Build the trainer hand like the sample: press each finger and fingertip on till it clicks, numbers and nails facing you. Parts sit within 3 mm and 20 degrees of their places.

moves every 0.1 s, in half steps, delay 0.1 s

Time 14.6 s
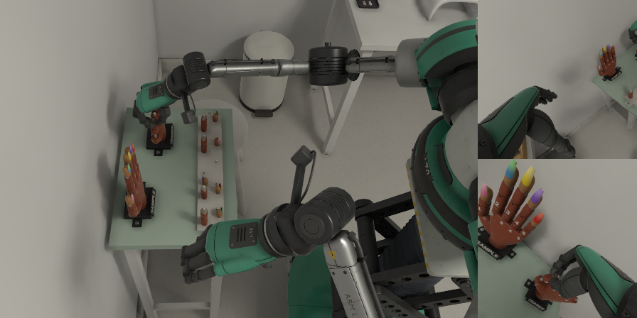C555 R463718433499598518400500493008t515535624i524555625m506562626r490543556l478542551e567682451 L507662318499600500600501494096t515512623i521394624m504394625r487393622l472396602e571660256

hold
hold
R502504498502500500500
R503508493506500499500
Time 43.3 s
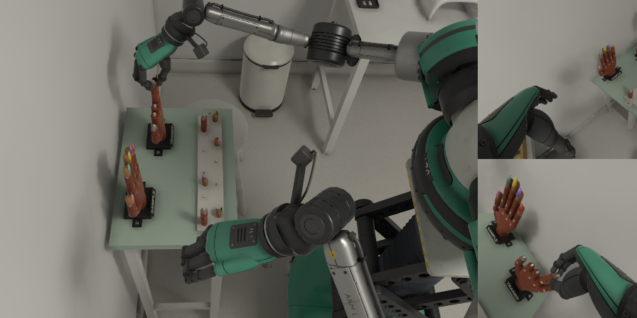C555 R462705453496600506408499460008t515535624i524558625m506559625r490543556l478542551e566673458 L507662318499600500600501494096t515512623i521394624m504394625r487393622l472396602e571660256

Rt500515495m500491496
hold
hold
R500510502t501522491i498490497m499487493
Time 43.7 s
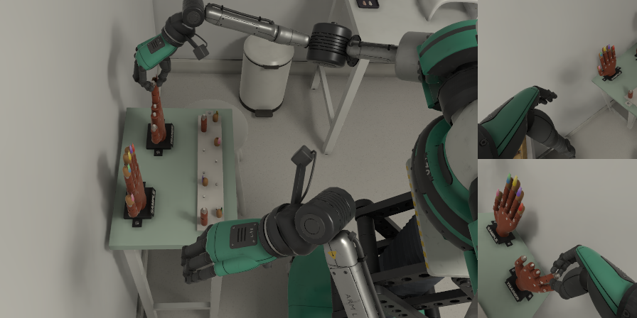C555 R462705453496600506408499460008t515535624i524558625m506559625r490543556l478542551e566673458 L507662318499600500600501494096t515512623i521394624m504394625r487393622l472396602e571660256

R500518502t501524490
R502526502i498490496m499486493
R502536502t502524490i498490496
R501540504
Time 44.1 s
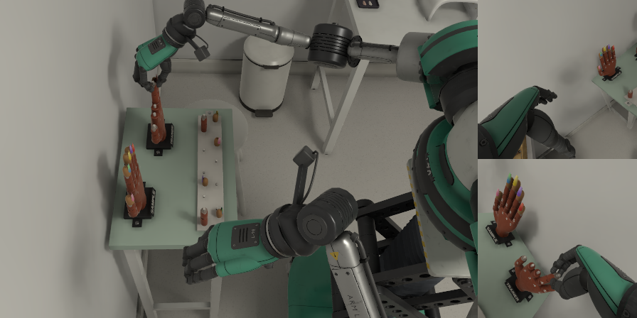C555 R462706453494600506408497460007t514536623i524557624m505559625r490543556l478542551e567673458 L508662318499600500600501494096t515512623i521394624m504394625r487393622l472396602e571660256

R501544506t504524490i498489496m501487494
R499544506
hold
hold
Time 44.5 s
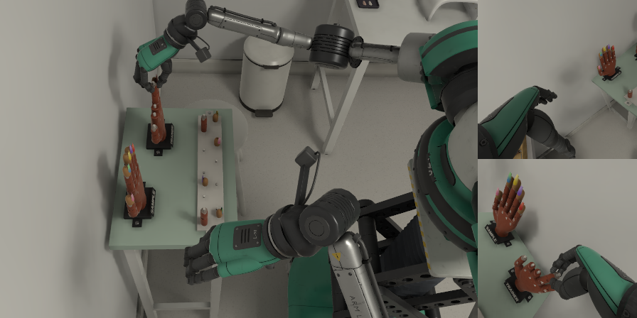C555 R462706453493600506408496460007t516536623i525557625m506559625r490543556l478542551e567674458 L508662318499600500600501494096t515512623i521394624m504394625r487393622l472396602e571660256

R500520502t502518493i497492497m499490496
R498500502t500506498i499497499m500496499
R498496502t500499500i501500500m500500499
R498494502t500499500i501501500m500501500
R502478502500504500500t500499500i500502500m500502500
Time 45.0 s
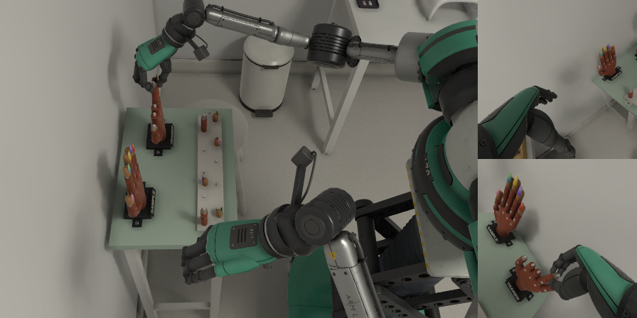C555 R462706453496600506408499460010t516534624i525558625m506560625r490543556l478542551e566673458 L507662318500600500600500494096t515512623i521394624m504394625r487393622l472396602e571660256

R506458501500508500500t500499500i499503500m500503500
R525444495498516500500t500495500i500506500m500506500r500499501l500499501
R549450490498524500500t499493500i499508500m500507500r500497503l500500503
R571488487498528498500t499493500i499507500r500498506l501498505
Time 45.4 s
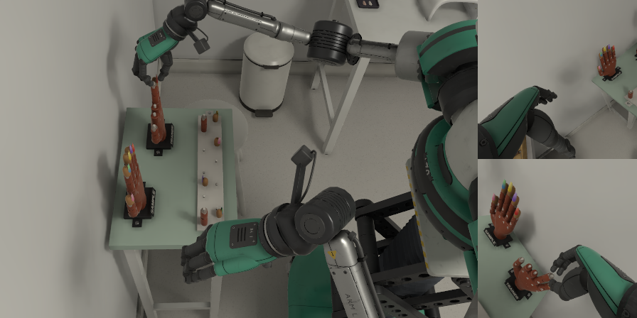C555 R465697453496600506405498467018t516531624i525563625m506565625r490542557l478541552e570674462 L507662318499600500600501494096t515512623i521394624m504394625r487393622l472396602e571660256

R583528484498530498500t500496501r500499504l501499503e570544552
R588558481498530498500t500498501r500500503l501498504
R586564482498530498500r500500502
R584564482496530499500r500500502l501499503
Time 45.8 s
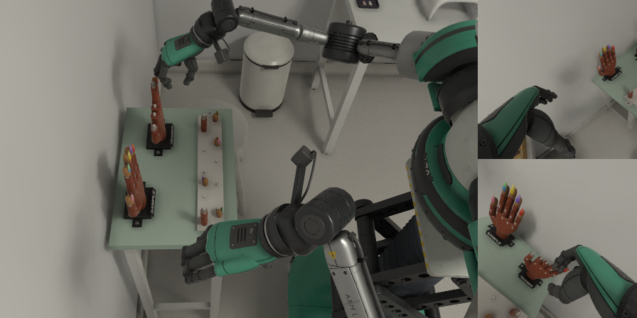C555 R481703450497600506401498488028t515525624i524568625m506568625r490540562l479539557e585683472 L507662318499600500600501494096t515512623i521394624m504394625r487393622l472396602e571660256

R582566483495530497500r500500502
R578574483497530497500r500500502
R567580486498530498500r500500502l500500501
R548588488498530498500
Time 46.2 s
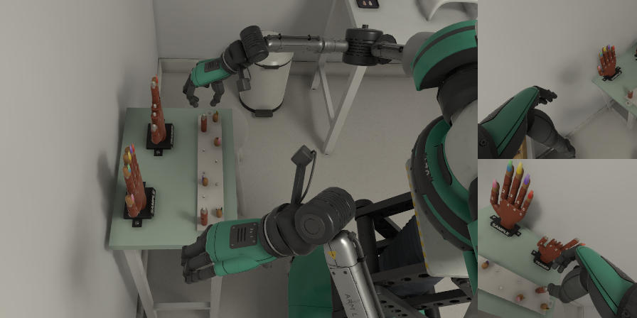C555 R499719446499600505401499512028t515525625i524568625m506568625r490540565l479539559e598689476 L507662318499600500600501494096t515512623i521394624m504394625r487393622l472396602e571660256

R533592493498528498500
R518586496498526498500
R508574498498520498500
R502552498500512498500
